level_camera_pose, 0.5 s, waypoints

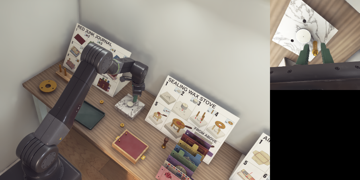R 140 1153 994, 0 100 0, -6 0 100, 28. Base. Camera 1218, 9 73 67, 99 -12 0
R535788499500600500494500600028 B500500500

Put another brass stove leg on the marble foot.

R531774500500600500494500600032
